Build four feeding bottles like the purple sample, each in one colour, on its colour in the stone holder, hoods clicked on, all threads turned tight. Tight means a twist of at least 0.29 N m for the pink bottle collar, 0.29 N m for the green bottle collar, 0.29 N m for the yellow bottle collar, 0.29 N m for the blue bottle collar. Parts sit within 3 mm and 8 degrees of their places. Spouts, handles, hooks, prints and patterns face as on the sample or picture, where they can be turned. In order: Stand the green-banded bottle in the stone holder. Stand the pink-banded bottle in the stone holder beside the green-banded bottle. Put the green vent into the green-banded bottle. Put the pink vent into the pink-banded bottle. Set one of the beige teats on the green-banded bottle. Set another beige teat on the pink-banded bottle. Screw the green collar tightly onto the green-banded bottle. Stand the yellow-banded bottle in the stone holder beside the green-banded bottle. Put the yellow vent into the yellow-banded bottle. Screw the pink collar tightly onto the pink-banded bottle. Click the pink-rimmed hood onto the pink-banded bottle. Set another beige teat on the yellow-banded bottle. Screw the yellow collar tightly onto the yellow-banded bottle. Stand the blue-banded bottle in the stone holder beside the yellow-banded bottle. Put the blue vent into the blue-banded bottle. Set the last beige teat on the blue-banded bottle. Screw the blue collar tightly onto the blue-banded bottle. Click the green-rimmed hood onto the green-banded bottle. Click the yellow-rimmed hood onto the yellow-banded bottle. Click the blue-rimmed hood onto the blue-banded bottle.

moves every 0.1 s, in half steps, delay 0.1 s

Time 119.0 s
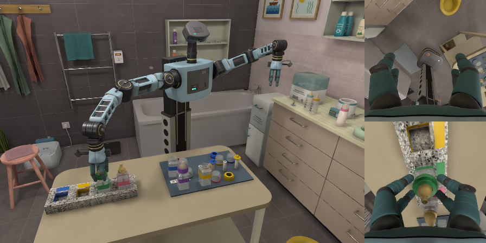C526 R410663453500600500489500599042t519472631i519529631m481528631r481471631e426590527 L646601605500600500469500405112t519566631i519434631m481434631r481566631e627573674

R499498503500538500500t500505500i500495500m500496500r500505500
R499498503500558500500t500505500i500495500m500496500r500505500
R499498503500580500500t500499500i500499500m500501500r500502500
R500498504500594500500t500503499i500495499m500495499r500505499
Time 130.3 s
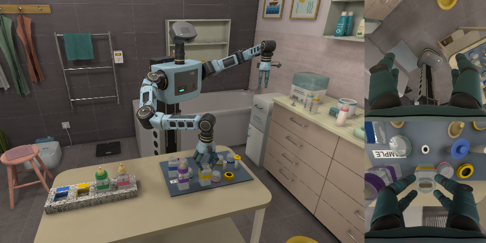C526 R526665471500600499596500528035t519475631i519525631m481525631r481475631e457617504 L627602598500600500469500405112t519566631i519434631m481434631r481566631e607573667

Rt500505500i500495500m500495500r500505500
Rt500505500i500501500m500495500r500505500
Rt500505500i500502500m500495500r500505500
Rt500505500m500495500r500505500
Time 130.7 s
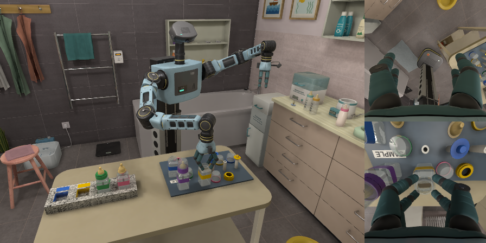C526 R527665471500600499596500528025t519481631i519521631m481520631r481480631e457617504 L627602598500600500469500405112t519566631i519434631m481434631r481566631e607573667

Rt500506500m500495500r500505500
Rt499500500m500499500r500505500
Rt500503499i500494499m500494498r500505499
Rt500506497i500489497m500488495r500509496
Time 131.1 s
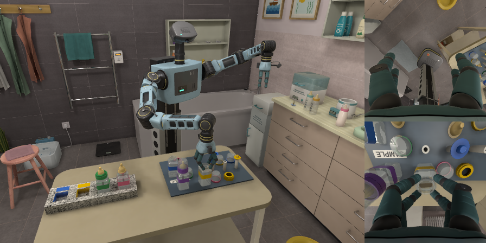C526 R526665471500600499596500528023t519485632i519523631m481518632r481484632e457617504 L627601598500600500469500405112t519566631i519434631m481434631r481566631e607573667

Rt500509496i500486495m500484493r500512494
R498492501t500507497i500491497m500487495r500510496
R498480501
R498460501r500509496
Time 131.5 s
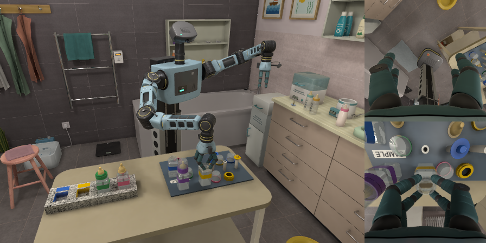C526 R527665471500600499596500528016t519486630i519518630m481516631r481486631e457617504 L627602598500600500469500405112t519566631i519434631m481434631r481566631e607573667

R496442502
R494416500
R491394499
R484366498t499506498m500487495r500510496e503440481
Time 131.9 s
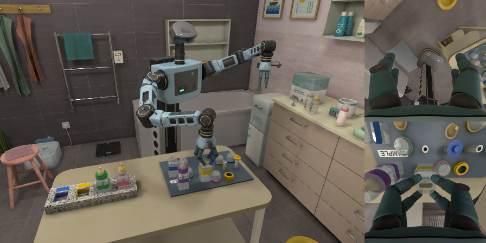C526 R526657471500600499596500528016t519486630i519518630m481516631r481486630e457615503 L627602598500600500469500405112t519566631i519434631m481434631r481566631e607573667

R473346498t499507498i500491497m500486495r500511496e493412477
R456336494e475390478
R435338490e458380483
R407356485e432386494 Le501500497
